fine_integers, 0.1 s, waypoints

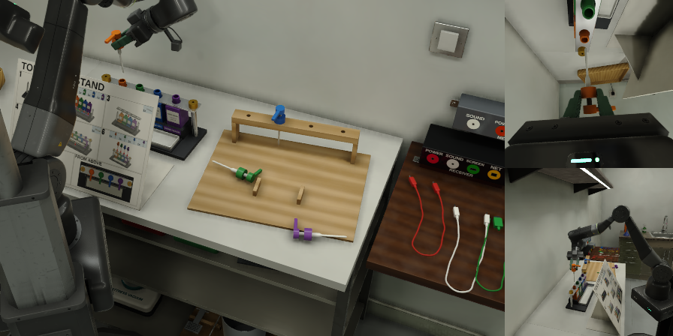R 556 -249 1113, 37 72 -59, -89 46 0, 28. Base. Camera -1066 -189 2095, 71 -19 -67, -25 -97 1
55623,-24926,111319,-11763,19381,5980,2819,0,0,0

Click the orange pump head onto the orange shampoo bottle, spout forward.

55657,-24444,110741,-11652,19110,6147,2696,-8,-29,-8
